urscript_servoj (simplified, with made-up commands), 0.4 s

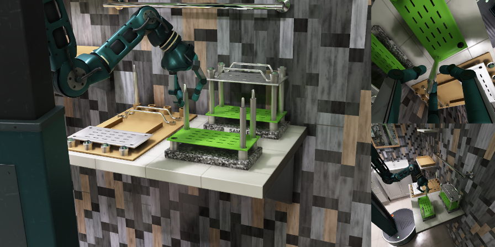R joints 36 5 115 -26 -80 -137, 382 -271 146, 17 -9 -98, -15 98 -12, 33, tips 0 -25 152, 21 12 152, -22 12 152. Torso joints 766. Base. Camera -945 -521 525, 93 18 -32, 18 -98 -3
servoj([0.6209, 0.0919, 2.0021, -0.4592, -1.3946, -2.3837])
rq_move(198)
set_thumb([0.000, -0.025, 0.152])
set_index([0.021, 0.012, 0.152])
set_middle([-0.022, 0.012, 0.152])
set_torso([0.766])
set_base([0.000, 0.000, 0.0000])

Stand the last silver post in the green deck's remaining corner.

servoj([0.5885, 0.1865, 2.0934, -0.4701, -1.5704, -2.4462])
rq_move(215)
set_thumb([0.000, -0.022, 0.152])
set_index([0.018, 0.010, 0.151])
set_middle([-0.018, 0.010, 0.151])
set_base([0.000, 0.000, 0.0001])
